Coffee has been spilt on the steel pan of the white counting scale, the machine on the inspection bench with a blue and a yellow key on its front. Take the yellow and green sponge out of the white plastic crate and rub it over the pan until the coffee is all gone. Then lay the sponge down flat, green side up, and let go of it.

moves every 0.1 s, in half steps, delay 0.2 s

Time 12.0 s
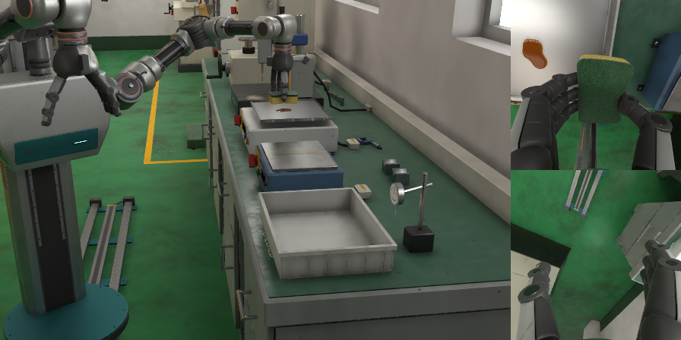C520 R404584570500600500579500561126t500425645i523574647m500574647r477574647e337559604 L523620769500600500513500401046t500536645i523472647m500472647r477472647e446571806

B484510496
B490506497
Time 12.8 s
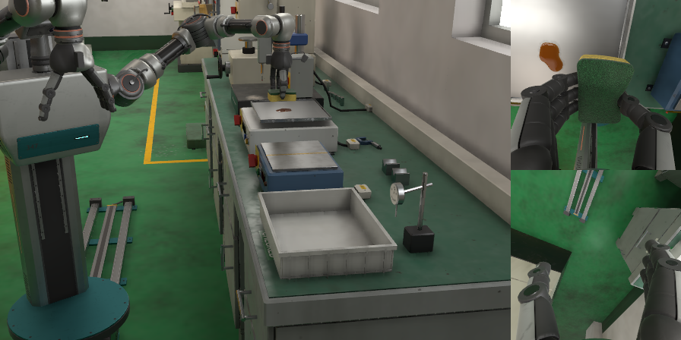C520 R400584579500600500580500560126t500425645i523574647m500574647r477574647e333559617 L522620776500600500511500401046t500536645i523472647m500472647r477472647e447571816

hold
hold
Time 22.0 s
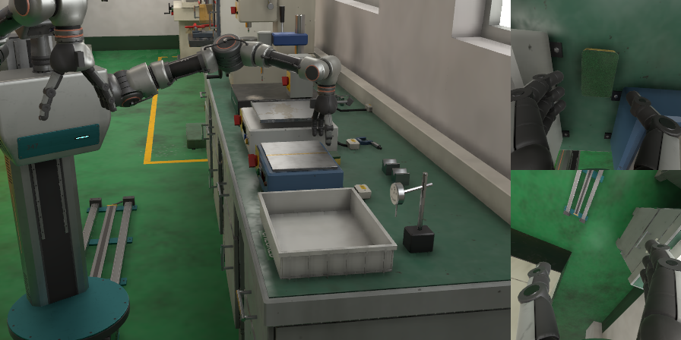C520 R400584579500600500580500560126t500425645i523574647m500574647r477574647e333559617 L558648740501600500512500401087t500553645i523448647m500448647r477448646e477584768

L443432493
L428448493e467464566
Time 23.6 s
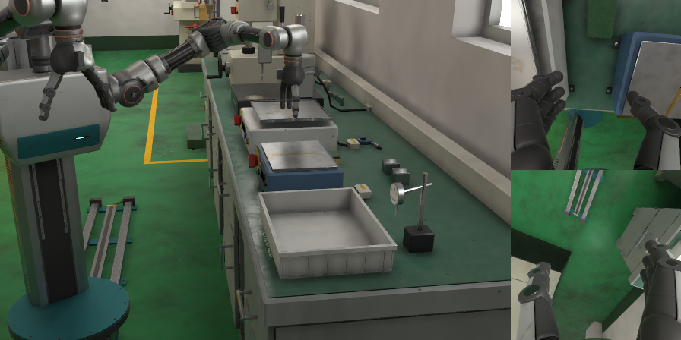C520 R400584579500600500580500560126t500425645i523574647m500574647r477574647e333560617 L530625737500600500512500401088t500553645i523448647m500448647r477448646e465572792

hold
hold
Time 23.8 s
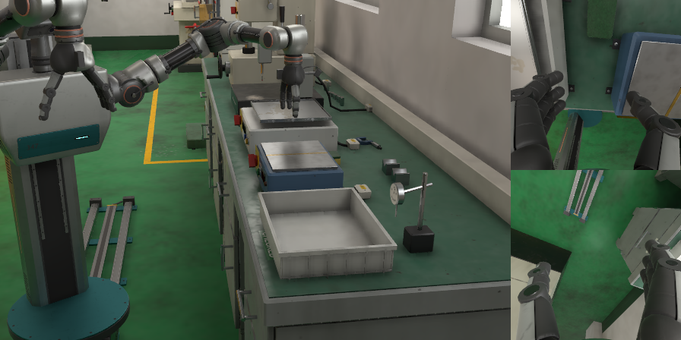C520 R400584579500600500580500560126t500425645i523574647m500574647r477574647e333560617 L530625736500600500512500401088t500553645i523448647m500448647r477448646e465572792

hold
hold
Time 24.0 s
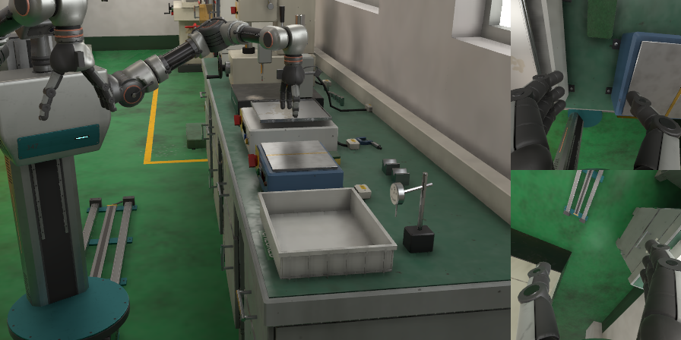C520 R400584579500600500580500560126t500425645i523574647m500574647r477574647e333560617 L530625736500600500512500401088t500553645i523448647m500448647r477448646e465572792

hold
hold
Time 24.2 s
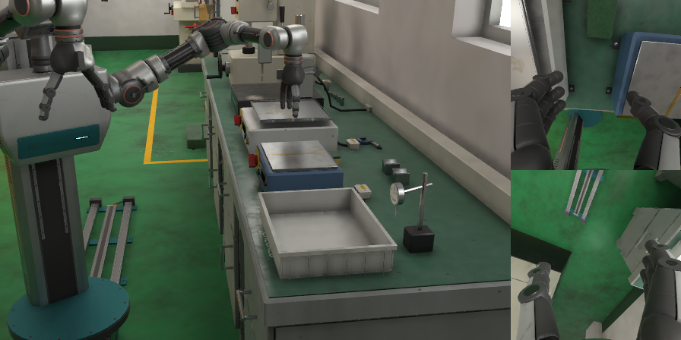C520 R400584579500600500580500560126t500425645i523574647m500574647r477574647e333560617 L530625736500600500512500401088t500553645i523448647m500448647r477448646e465572792

hold
hold
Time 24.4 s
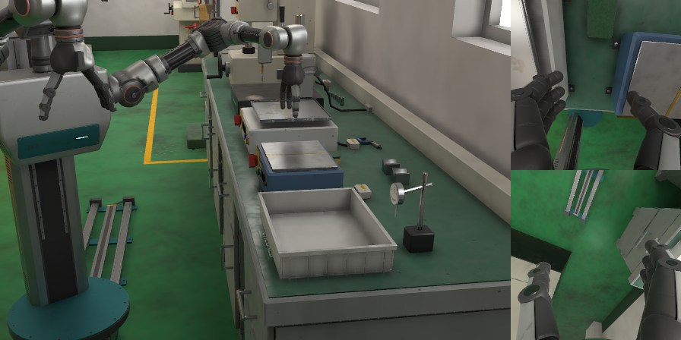C520 R400584579500600500580500560126t500425645i523574647m500574647r477574647e333560617 L530625736500600500512500401088t500553645i523448647m500448647r477448646e465572792

done
